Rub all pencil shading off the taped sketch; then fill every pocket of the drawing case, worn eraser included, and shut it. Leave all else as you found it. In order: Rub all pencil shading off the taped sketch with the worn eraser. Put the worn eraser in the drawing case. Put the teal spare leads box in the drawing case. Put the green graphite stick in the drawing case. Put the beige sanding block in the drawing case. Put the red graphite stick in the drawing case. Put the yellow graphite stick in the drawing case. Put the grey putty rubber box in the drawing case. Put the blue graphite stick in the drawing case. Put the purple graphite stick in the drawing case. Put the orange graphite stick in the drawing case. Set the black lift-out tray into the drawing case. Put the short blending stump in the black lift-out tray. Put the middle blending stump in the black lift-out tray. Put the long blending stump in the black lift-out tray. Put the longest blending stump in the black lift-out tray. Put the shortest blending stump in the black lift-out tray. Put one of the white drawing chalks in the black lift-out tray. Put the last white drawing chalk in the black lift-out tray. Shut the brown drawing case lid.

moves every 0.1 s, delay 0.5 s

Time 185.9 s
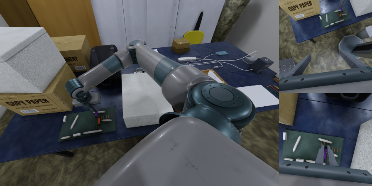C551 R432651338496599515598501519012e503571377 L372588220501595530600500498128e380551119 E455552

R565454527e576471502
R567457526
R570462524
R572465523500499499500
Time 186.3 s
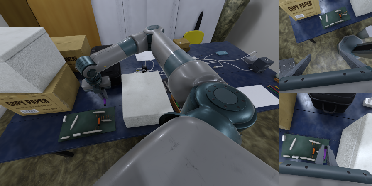C551 R450631349496599515598501520012e524558384 L372588219501595530600500498128e380551119 E455552

R575469521
R577474519
R579480517
R580484516500499499500
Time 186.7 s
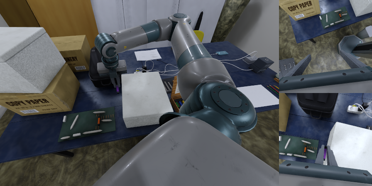C551 R472614358496599515598501521012e551547385 L371588219501595530600500498128e380551119 E455552

R582491514
R582497512
R582504509500499500500
R581510507e567521429 Le499499501
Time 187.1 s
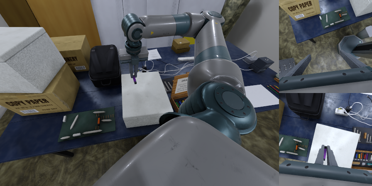C551 R497603366496599515598501522012e581545378 L371588219501595530600500498128e379551119 E455552

R580516505e558524425
R578523503500500499500
R576530502
R573535501500499499500
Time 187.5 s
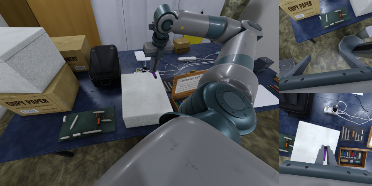C551 R525599371496599515597501523012e611550360 L371588220501595530600500498128e379551119 E455552

R570540500e527515429
R568545500e519516436
R564551500e514517442
R560555500501499499500e509514451
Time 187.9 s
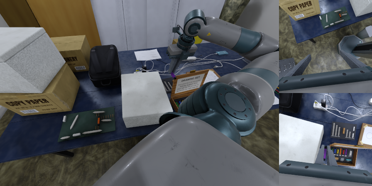C551 R553605373495599515597501524012e633558333 L371588220501595530600500498128e379551120 E455552

R556558500e506514458
R551561501e503513469
R544562502e502501483
R537560503500499500500e502483500
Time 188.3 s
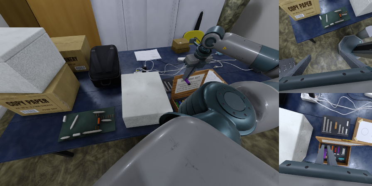C551 R579619374495599514597501525012e644563307 L371588220501595530600500498128e379551120 E455552

R527551503e502480507
R517538503e500485513
R508522502e500492508
hold
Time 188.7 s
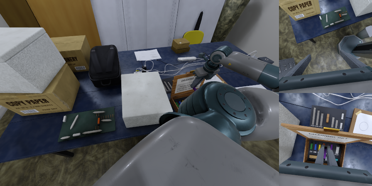C551 R599640374495599514597501526012e646568292 L371588220501595530600500498128e379551120 E455552

hold
hold
hold
hold
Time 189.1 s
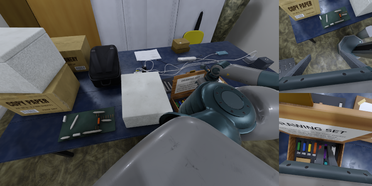C551 R610659374495599514596501527012e647564292 L371588220501595530600500498128e379551120 E455552

hold
hold
hold
R499499500
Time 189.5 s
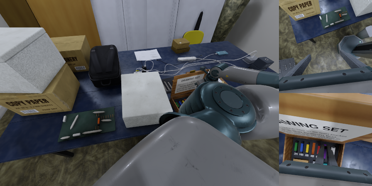C551 R611661375495599514596501527012e647563294 L371588220501595530600500498128e379551120 E455552

hold
hold
R500500499
hold
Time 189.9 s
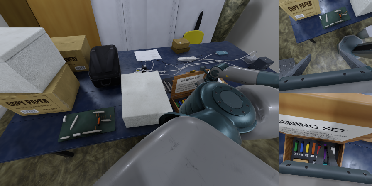C551 R611661375495599514596501527012e647562294 L371588220501595530600500498128e379551120 E455552

hold
hold
hold
hold
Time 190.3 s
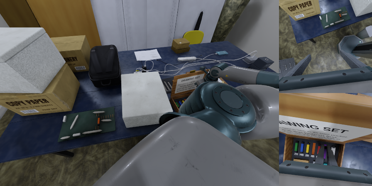C551 R610661375495599514596501527012e647562294 L371588220501595530600500498128e379551120 E455552

R500510499501500499500
R500520499e499499508
R499524499e498495514
R500521499e498494514
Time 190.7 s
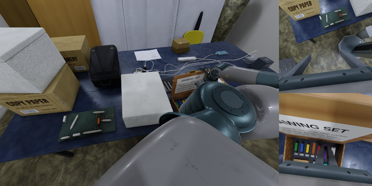C551 R610661375495599514596501527012e647562294 L371588220501595530600500498128e379551120 E455552

R500517499e498499510
R500514499e499504504
R500508500
hold
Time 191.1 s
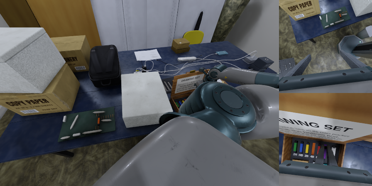C551 R610664375496599515596500527012e646563295 L371588220501595530600500498128e379551120 E455552

R500500500
hold
hold
R500499499500500500510
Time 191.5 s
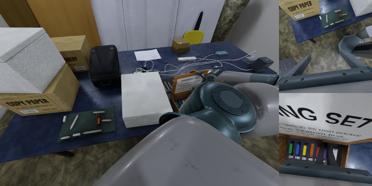C551 R610672374496599515596500527012e646562299 L371588220501595530600500498128e379551120 E455552

R500499499500500500506
hold
hold
R500495500
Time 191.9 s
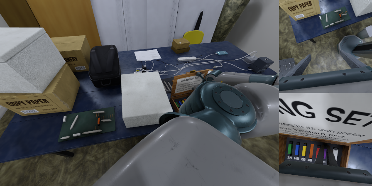C551 R610673374496599515596500527012e646563299 L371588220501595530600500498128e379551120 E455552

R500487500
R496473498
R489459495499501500500e503483491
R476448491497502499500e502481496
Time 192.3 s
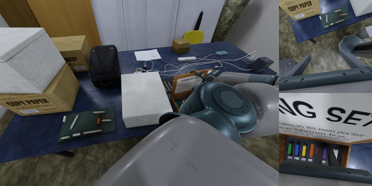C551 R610673374496599515596500527018e646563299 L371588220501595530600500498128e379551120 E455552

R462442490496502499500e500484504
R451442490496502499503e498485514
R443445491496503499500e496489524
R438449492496503499500e493493535
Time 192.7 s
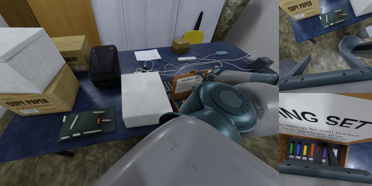C551 R610668374496599515596500527018e646561298 L371588220501595530600500498128e379551120 E455552

R435452492496503500500e489496544
R433455492496502500500e484498553
R432458492495502500500e478500561
R430461492495502500500e471501569
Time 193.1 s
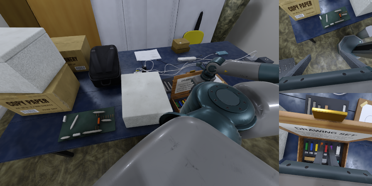C551 R598649372498599512597500524018e646554298 L371588220501595530600500498128e379551120 E455552

R428464492496502500500e463501573
R426468492496502500500e454501577
R425471491497502500500
R424474491497502500500
